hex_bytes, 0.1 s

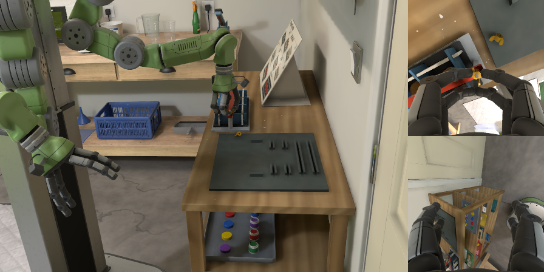R -292 511 848, 60 80 -2, -80 60 -1, 126, tips 18 -74 147, 18 74 147, -18 74 147, -18 -74 147. L 42 578 1420, 0 100 -1, -56 -1 -83, 11, tips 18 14 131, 18 -13 131, -18 -7 130, -18 6 130. Base. Camera 640, -3 42 91, 100 6 0

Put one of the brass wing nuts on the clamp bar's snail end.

8008008008008008000008008008008008008008008008008008008007FF82C8058137ED5FEE458008008008007E77F7800800800800800800800800800
